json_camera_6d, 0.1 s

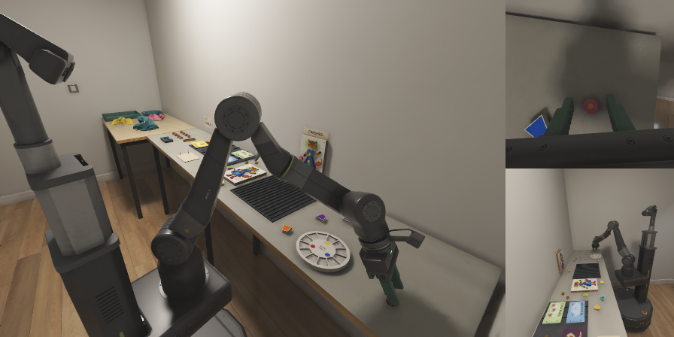R 348 299 557, 39 92 7, -62 32 -72, 45. Base. Camera 1342, -1 -91 -40
{"arm": {"position": [0.348, 0.299, 0.557], "rotation": [0.678, -0.241, -0.695, -0.621, 0.318, -0.716], "gripper": 0.045}, "base": [0.000, 0.000, 0.000]}

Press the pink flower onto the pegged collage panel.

{"arm": {"position": [0.348, 0.302, 0.558], "rotation": [0.674, -0.242, -0.698, -0.624, 0.319, -0.713], "gripper": 0.045}, "base": [0.000, 0.000, 0.000]}
